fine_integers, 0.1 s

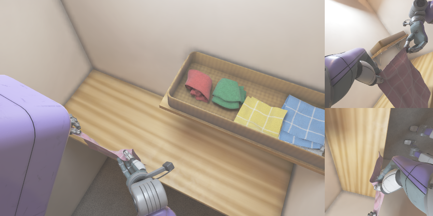R 336 27 1022, 48 86 -18, -9 -15 -98, 0, tips 15 42 124, 21 51 126, 3 47 126, -13 47 121. L 337 223 1023, 45 -52 -72, -47 55 -69, 0, tips 14 -40 125, 22 -49 125, 4 -48 126, -12 -46 121. Base. Camera 183 -213 1748, 42 26 -87, 44 -90 -5
33609,2696,102151,-17084,4441,-3639,0,1537,4207,12404,2084,5149,12599,320,4733,12612,-1291,4748,12111,33653,22319,102326,-9402,25305,-10140,0,1356,-3985,12518,2189,-4917,12524,418,-4785,12614,-1203,-4647,12110,0,0,0

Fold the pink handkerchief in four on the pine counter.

31865,2723,99907,-17122,4316,-3563,0,1660,5922,11711,1963,3787,12054,435,4134,12271,-1291,4743,12111,31962,22369,100066,-9138,25384,-10287,0,1717,-6121,11690,1988,-3803,12119,477,-4089,12250,-1201,-4641,12111,-28,2,0
